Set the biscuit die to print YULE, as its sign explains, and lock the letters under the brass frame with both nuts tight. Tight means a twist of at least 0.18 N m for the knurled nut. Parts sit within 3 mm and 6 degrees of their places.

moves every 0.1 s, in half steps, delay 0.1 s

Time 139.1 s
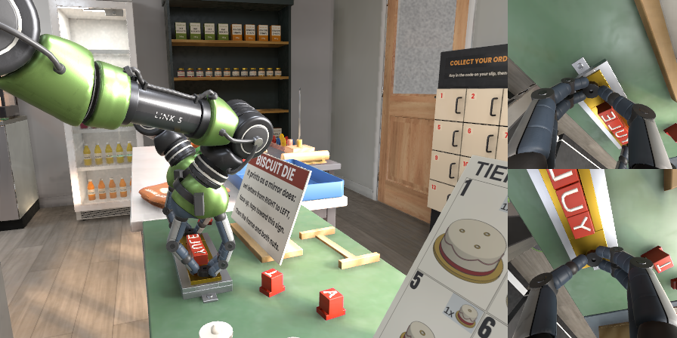C512 R480572392500600500600500510013t500484644i512514646m488516646e435484343 L468572434500600500594500465014t500516644i512486645m488484646e375478449

R502498500500566500500 L496500498500566500500
R502500500500586500500 L496500498500586498500
R500500500500598500500 L496500498500600498500
R500498500500606500500 L496500498498608498500
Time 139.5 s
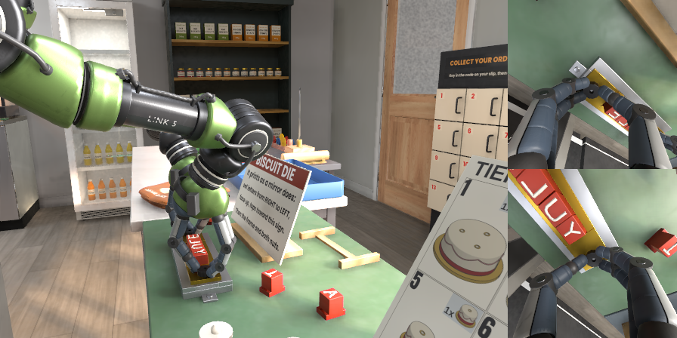C512 R480572392500600500597500477013t500484644i512513645m488516646e433485341 L468572434499600501578501437013t500517644i512488645m488485646e376479445

R500498498500610500500 L496498498498612498500
R500498498500612500500 L496498498498612500500
R500498498500614500500 L496498498498612500500
R500498498502614498500 L496498500498612500500
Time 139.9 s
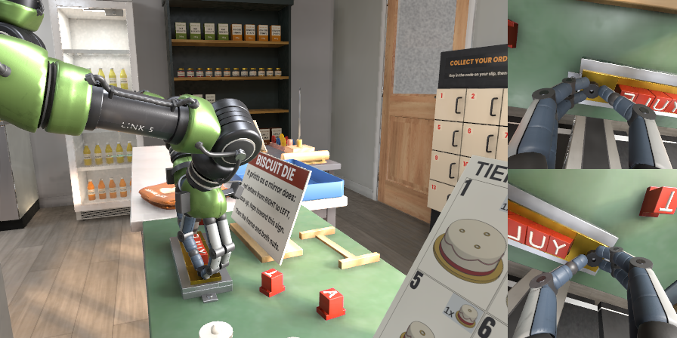C512 R481572392500600499569500428013t500484644i512513646m488516646e426485336 L468572434500600501531501405013t500517644i512488645m488485646e383481442

R500498498502612498500 L496498500498614500500
R498498498502612498500 L496498500498614500500
R498498498502612500500 L496498500498612500500
R498500498502612500500 L496498502500612502500
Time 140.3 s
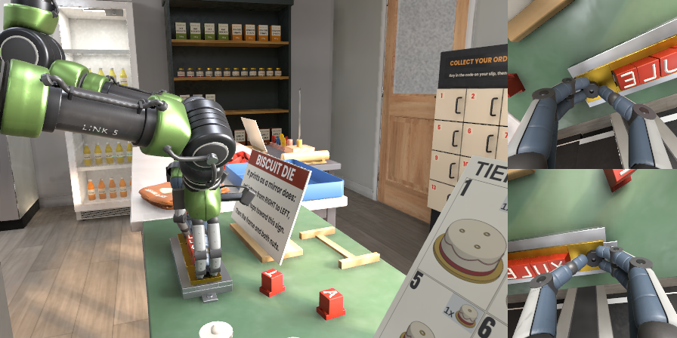C512 R481572392500600499517499401013t500484644i512513645m488516646e418485331 L468572434501600500472501404013t500517644i512487645m488485646e392483443

R498500498500612500500 L496498502500610502500
R498500498500606498500 L496498502500606502500
R496498498500600498500 L496498504500602502500
R496498500502578498500 L496498504500580502500
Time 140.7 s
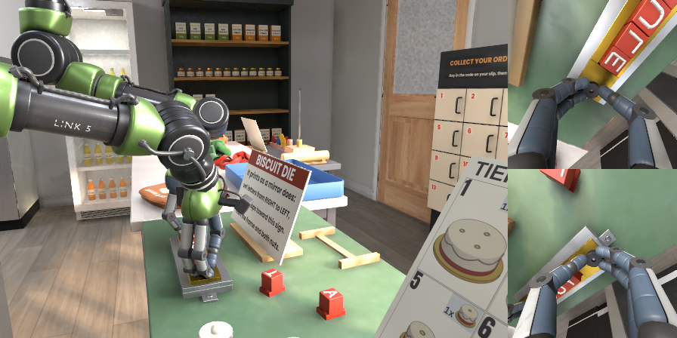C512 R481572392499600499460498408013t500484644i512513645m488516646e413484326 L468572434501600500425501434013t500517644i512487645m488485646e399485444

R496498500504550498500 L496498504500552502500
hold
Rt500530483m500473486
hold
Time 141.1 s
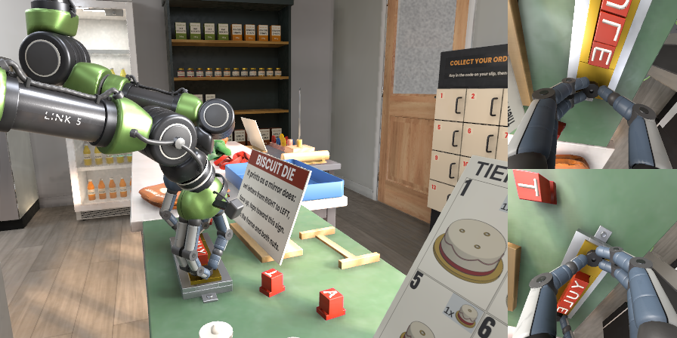C512 R481572391500600500437500422013t500484644i512513646m488516646e412484323 L468572434500600500410500457013t500517644i512487645m488485646e403485445

hold
Rt500529484i500478489m500474487 Lt500471484i500520490m500525488
Rt500515494i500489496m500487495 L498498502t500485494i500510496m500513495
R498498500t500499500i500500501m500500501 Lt500501500i500500501m500500501
Rt500498500i500501500m500502500 Lt500502500i500499500m500498500
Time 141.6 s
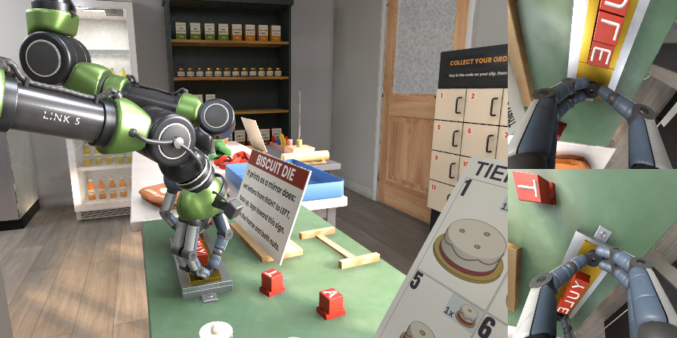C512 R481572391500600501436501423013t500484644i512514646m488516646e412484323 L468572434500600500409500459014t500517644i512487645m488485646e403485445

R500500498t500498500i500502500m500503500 L498500500t500502500i500498500m500497500
Rt500498499i500502499 Lt500501499i500498499
R500500500 L498500500
R498498502m500502500 L498498500t500501500m500498500
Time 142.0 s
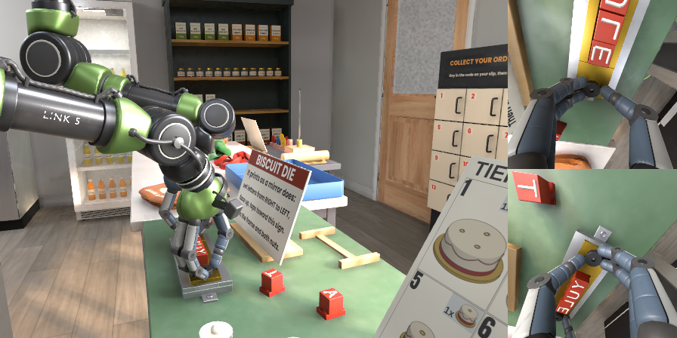C512 R481572391500600500436500423019t500481644i512516646m488518646e412484323 L467572434500600500409500459020t500520644i512484646m488483646e403485445

R496496502500496500500t500501500i500501500 L498496502500496500500
R494496501498474500500 L498496502500472500500
R496496500498446500500 L498496500500446498500t500498500
R496498500500420500500m500500499 L498498500500420498500t500498500
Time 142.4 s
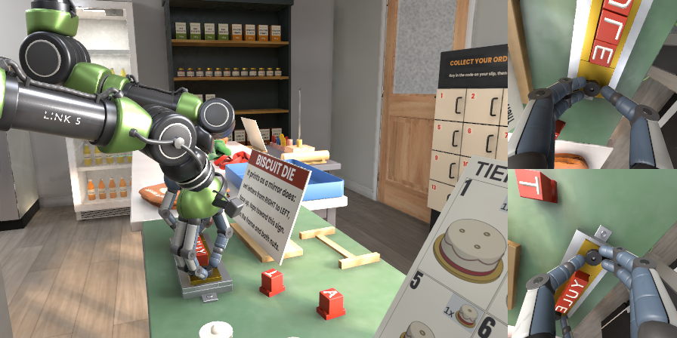C512 R481571391500600500441500419021t500481644i512518646m488520646e412484323 L467571434500600500412500453022t500521644i512483645m488481646e403485445

R498498502502400500500m500499500 L500498500500400498500m500501500
R496498502502386500500 L500498500500388500500
R498498504502378500500 L500498500500380500500
R498498502502374500500t500502500 L500498498500376500500
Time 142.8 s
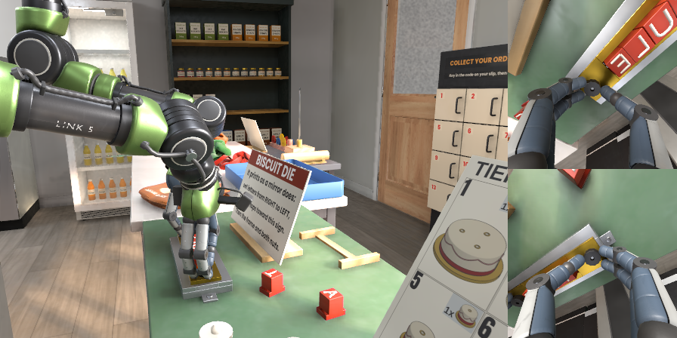C512 R481571391500600499488499401021t500480644i512518646m488520646e413484326 L468571434500600501446500416021t500520645i512483645m488482646e398484444

R500498502502374500500 L500498498500374500500t500498499
R500498500502374502500 L500498500500374500500
R500498500502374502500 L500498500500374498500
R498498500502386502500 L500500500498388498500t500498499
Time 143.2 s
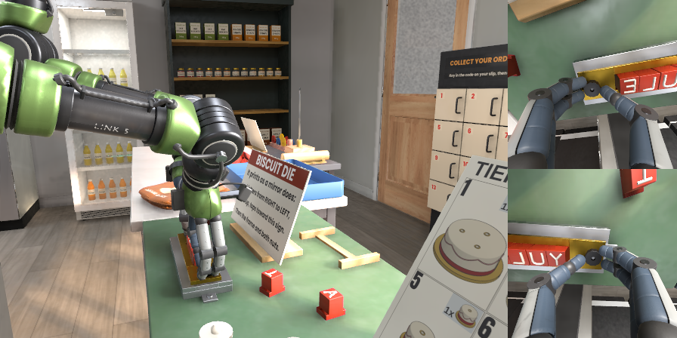C512 R481571392501600499552499415020t500481644i512518646m488519646e420485332 L468571434499600501510501400020t500520644i512483645m488482646e389483442

R498500500500418502500 L500502500500418498500
R498502500500450502500t500502499 L500502500500452498500
L498502500500478498500t500498500
hold
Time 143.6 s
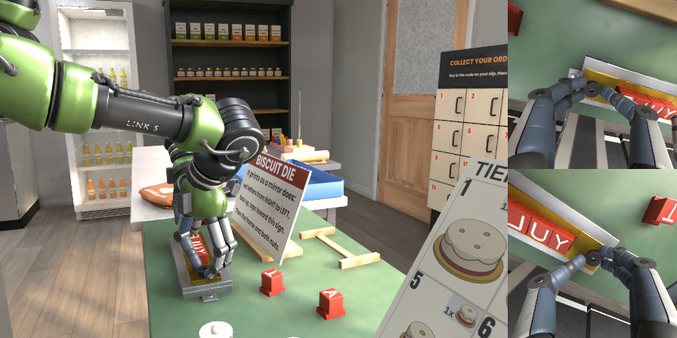C512 R481572392500600500583500445020t500482644i512518646m488519646e428485337 L468571434499600500551500414020t500519644i512483645m488482646e381480442

R498500498
Rt500497502i500496501m500496501 Lt500504502i500502502m500503501
Rt500496502 Li500502501
Rm500495500 Li500503501m500504500
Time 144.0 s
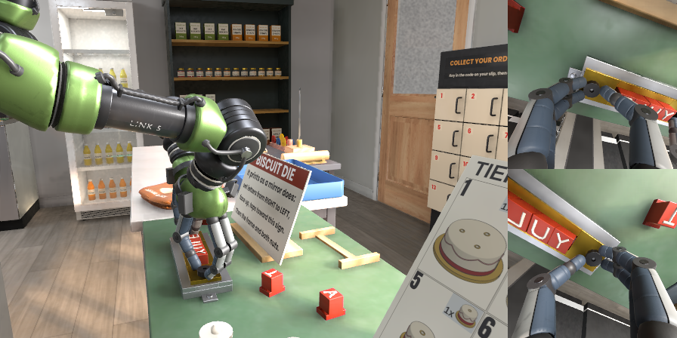C512 R481572392500600500585500447020t500481645i512517647m488519647e428485337 L468572434500600500552500415021t500520645i512483646m488482646e380480442

Ri500500499m500494500 Li500505500m500501500
Rt500510497i500492497m500491497 Lt500501500i500505500
Rt500523490i500482492m500482492 Lt500496499i500502499m500503499
Rt500533481i500473487m500473486 Lt500483494i500512495m500513495
Ri500474487m500473486 Lt500471486i500521490m500523490
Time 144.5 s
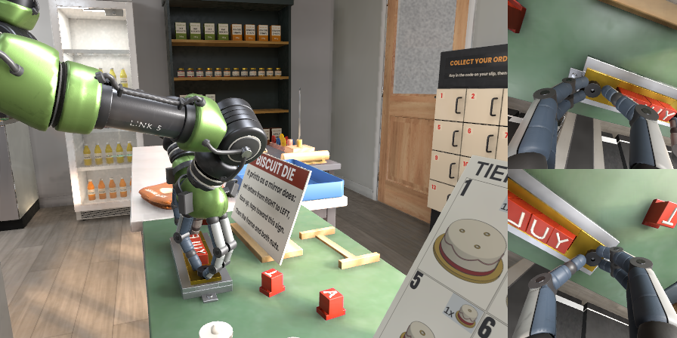C512 R481572392500600500585500447014t500483644i512514646m488515647e428485337 L468572434500600500552500415019t500521645i512486647m488484647e380480442

Rt500529484i500474487 L500500498t500468482i500526487m500527487
Rt500524488i500476488 Li500525487m500526487
Li500526486m500526487
Rt500524487
hold
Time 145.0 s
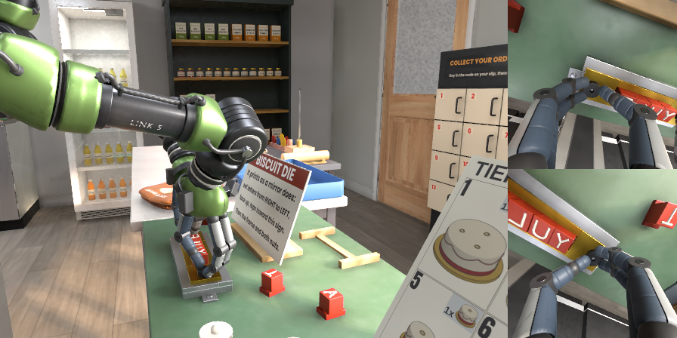C512 R481571392500600501585501447007t500489641i512512646m488515647e428485337 L468572434500600500552500415014t500517644i512487646m488486646e380480442

R498504498498502498500 L500500500500502500500
R498504498498516498500 L500500500500516500500
R498504498498548498500 L498500500500548500500
R498504498500580500500 L498498498500578500500
R498504498500604500500 L498498498498602500500
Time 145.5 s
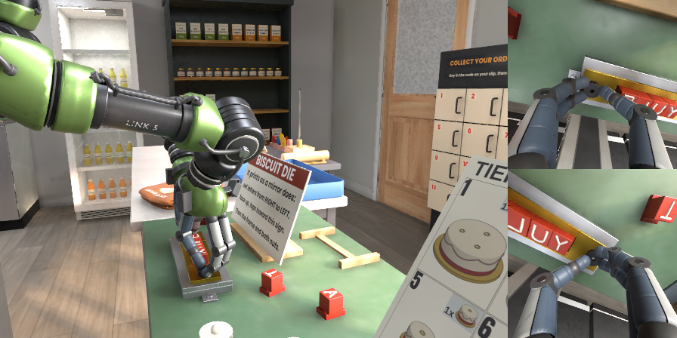C512 R481571392500600500578500437007t500488641i512512646m488515646e428485337 L468572434500600501541501409014t500518644i512487646m488486646e382480442

R498504500500614500500 L498498498498612500500
R498504500500618500500 L498498500498616500500
R498504500500606500500 L498498500498604500500
R496504500500574500500 L498498500498572500500
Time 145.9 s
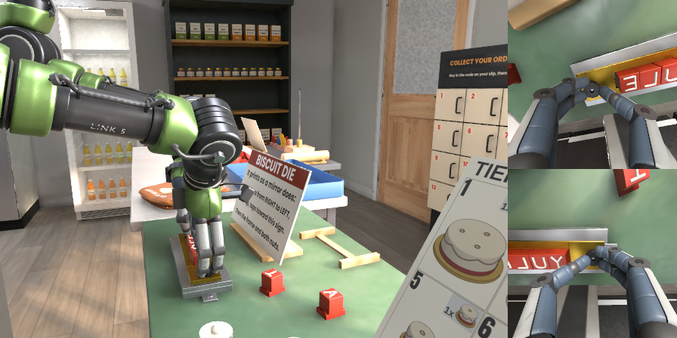C512 R481571392500600500530500405007t500489641i512512646m488515646e420485332 L468572434500600501484501401014t500518644i512487646m488486646e390483442

hold
hold
hold
hold
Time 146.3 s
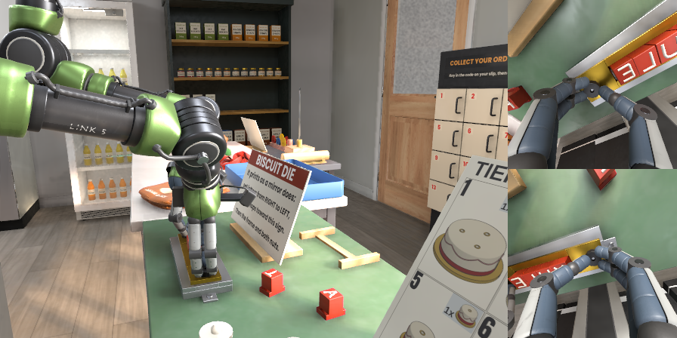C512 R481571392500600500507500400007t500489641i512512646m488515646e415485329 L468572434500600500462500408014t500517644i512487646m488486646e394484443

hold
R496504500500522500500 L498498500500520500500
R496504500500542500500 L498498500500542500500
R496504500500560500500 L498500500500560500500
R496504502500562502500 L498498500500562500500
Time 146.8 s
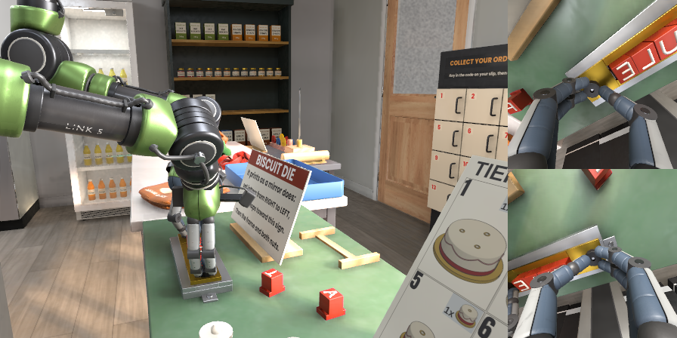C512 R481571392501600500498500400007t500489641i512512646m488515646e414484328 L468572434500600500455500411014t500517644i512487646m488486646e395484443

R496504502500548502500 L498498500500548500500
hold
R496504502500514500500
hold
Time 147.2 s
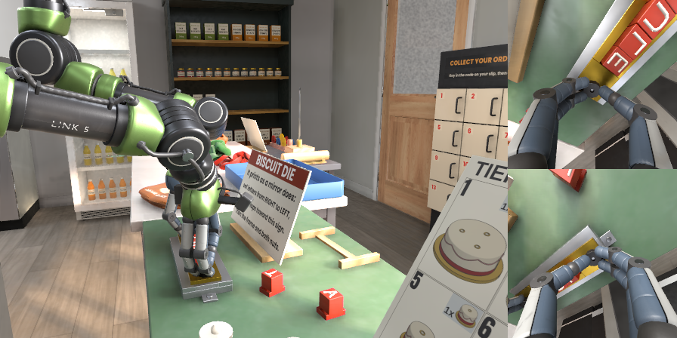C512 R481571391500600500472500404007t500489641i512512646m488515646e412484325 L468572434501600500432501427014t500517644i512487646m488486646e399484444

hold
hold
R496504502500522502500 L498498500498520500500
R496504502498542502500 L498498500498542500500t500471485m500527487
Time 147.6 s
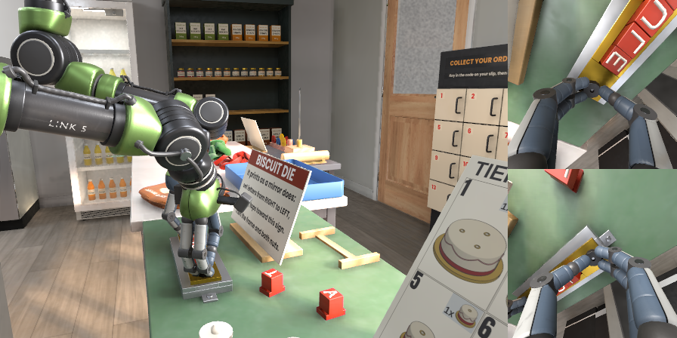C512 R481571391501600500469501405007t500489641i512512646m488515646e412484325 L468572434500600500431501428014t500517644i512487646m488486646e399485444

R496504502498560502500 L498500500500558500500
R496504502500562500500 L496498502500562502500
R496504502502548500500 L496498502500548502500
hold
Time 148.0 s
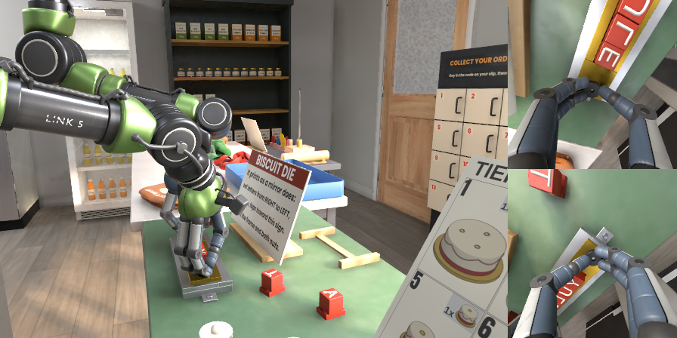C512 R481571391500600499447500415007t500489641i512512646m488515646e412484323 L468572434501600500415501447014t500518644i512487646m488486646e402485445

hold
Ri500476487m500474487
hold
R496504504500502502500
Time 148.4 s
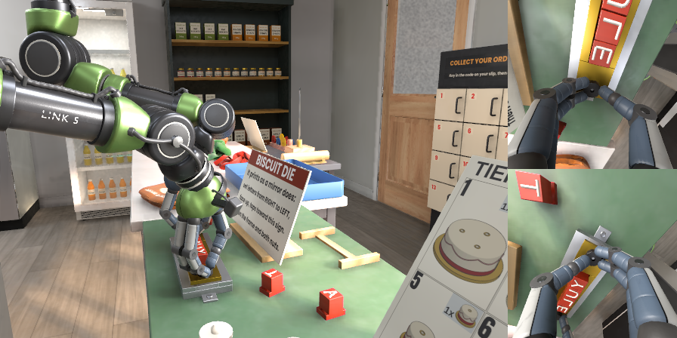C512 R481571391501600500438501422007t500489641i512512646m488515646e411483322 L468572434500600500409500458014t500518644i512487646m488486646e403485445

L498500500500500500500
hold
Rt500519490i500481491m500480491 Lt500477490i500520491m500520491
R498502502t500507498i500493498m500493498 Lt500492497i500507497m500507497
R498500500t500499500i500501500m500501500 Lt500501500i500499500m500499500
Rt500498500i500502500m500502500 Lt500502500i500498500m500498500
R500500500t500496500i500503499m500503499 L498500502t500503500i500497500m500497500
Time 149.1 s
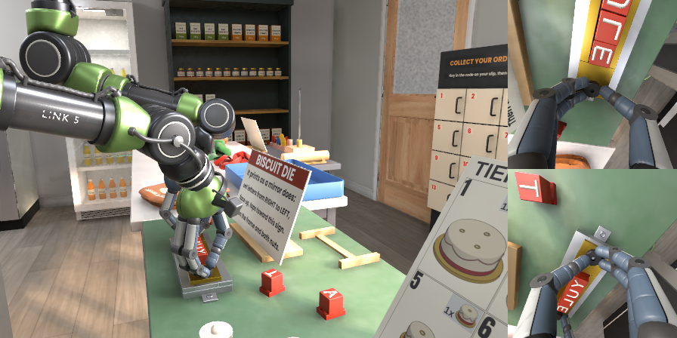C512 R481571391500600500437500422009t500488641i512513646m488517647e412484323 L468572434500600500409500458017t500520644i512486646m488485646e403485445

Lm500498500
Rt500496501i500502500
R498500502t500497501i500502500m500501500 L498498500t500499499i500499500
R496500502500496500500t500497501 L498496500500496500500t500497499
R494500503498472500500 L498496500500472500500i500499500
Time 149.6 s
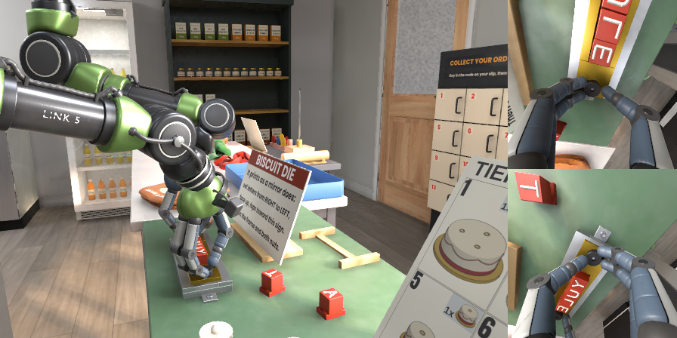C512 R481571391500600500437500422015t500485641i512516646m488519646e412484323 L468572434500600500409500458021t500522644i512484646m488483646e403485445

R494500501498444500500 L498496500500444500500t500498500
R496500500500418500500 L498498498500418500500
R498500502502398500500 L500498498500398498500t500498500i500501500
R498498502502386500500t500501500i500499500 L500498498500386498500
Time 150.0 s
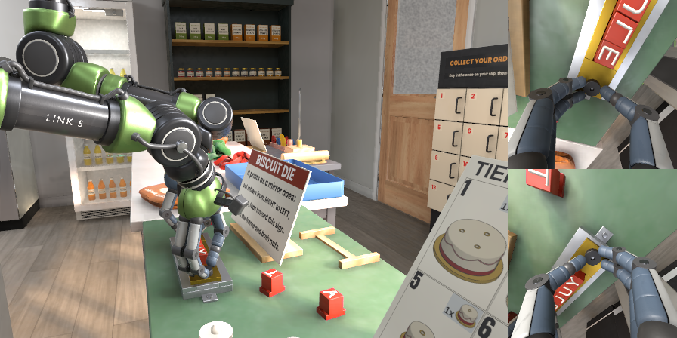C512 R481571391500600499455499411019t500482642i512517646m488519646e412484324 L467571434500600500421500439020t500520644i512483646m488483646e401485445

R498498504504378500500 L500498500500378500500
R498498502504374500500t500502500 L500498500500376500500
R500498502502374500500 L502498500500376500500t500498500
R500498502502374500500t500502499 L500500500500376500500
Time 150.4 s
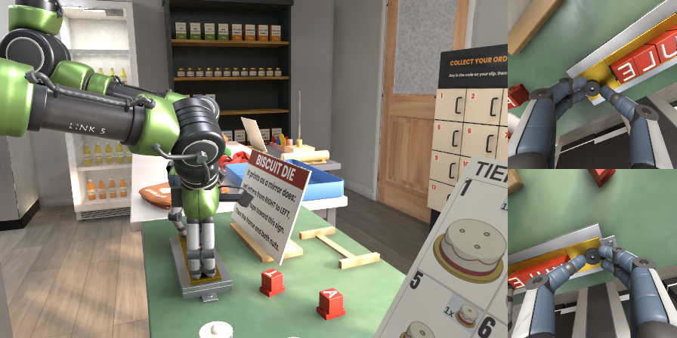C512 R480571391500600499515499401018t500482642i512517646m488519646e416485329 L468571434500600500471500404020t500520644i512483646m488483646e393484443

R500498500500374500500t500502499 L500500500500376498500
R498500500500390502500t500502499 L498500500500390498500t500497499
R498502500500422502500t500502499 L498502500500422498500
R498504500500454502500 L500502500500454498500
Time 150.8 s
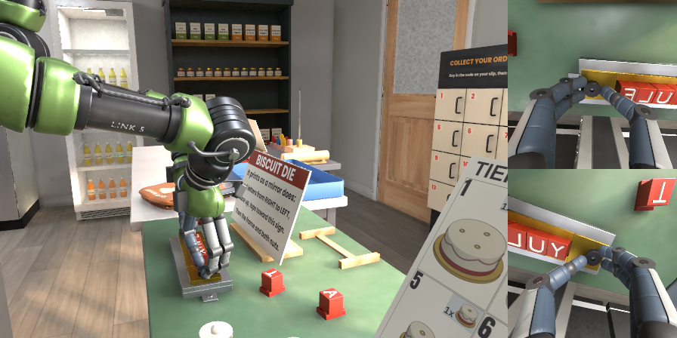C512 R481571392501600500572499431017t500483642i512517646m488519646e425485335 L468571434499600501534501406019t500519644i512484646m488483646e383481441

Rt500502500
hold
L498502500
Rt500491504i500502501m500496500 Lt500503502i500504501m500499501
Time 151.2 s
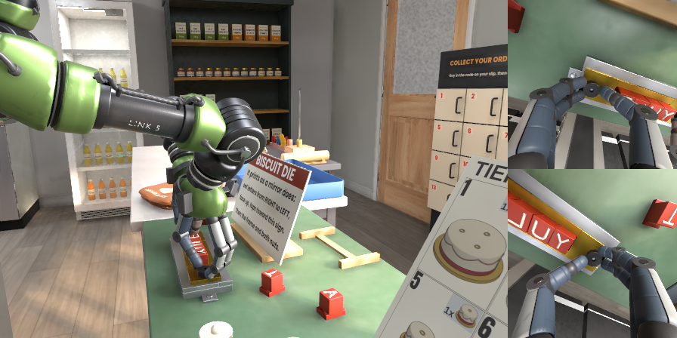C512 R481572392500600500585500447016t500484641i512517646m488519646e428485337 L468571434500600500552500415019t500519644i512484646m488482646e380480442

Lt500504502
Rm500496500 Li500504500
Rt500502500i500497499m500497499 Lt500490497i500507497m500509497
Rt500518494i500487495m500487495 Lt500476489i500517492m500519492
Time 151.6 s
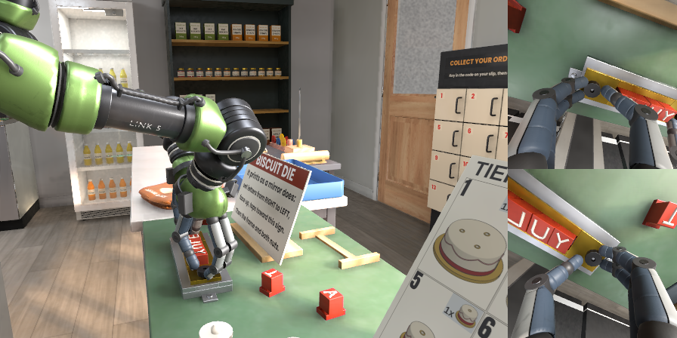C512 R481572392500600500585500447024t500477645i512518646m488517647e428485337 L468571434500600500553500415021t500522646i512485647m488481647e380480442

Rt500530486i500477490m500478490 Lt500471485i500521489m500523490
Rt500530484i500476489m500475488 Lt500474486i500521490m500520491
Rt500524488i500479491m500477490 Lt500474487i500522490m500521491
Rt500523488m500476489
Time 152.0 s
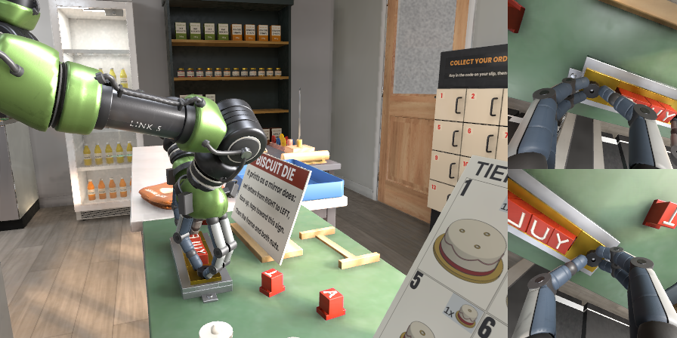C512 R481572392500600500585500447013t500484642i512513645m488516646e428485337 L468572434500600500552500415014t500517644i512487646m488485645e380480442

Rt500522488i500478489m500475488 Lt500474486i500522489m500522490
hold
R498502498498504500500 L498498500498502500500t500472486i500523489m500523490
R498502498498518500500 L498498500498518500500t500472485i500524488m500523489
R498502498498546500500 L498498500500546500500t500471485m500524489
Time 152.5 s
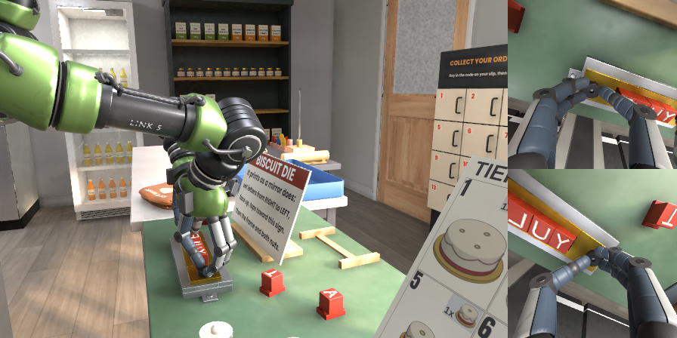C512 R481571392500600501585500447007t500489640i512512645m488515646e428485337 L468572434500600500552500415014t500517644i512487646m488485645e380480442

R498502498500574500500 L498498498500574500500t500470483i500525487
R498502498500594498500 L498498498500594500500
R498502498500604500500 L496498498498602500500
R496502498500606500500 L496498500498604500500
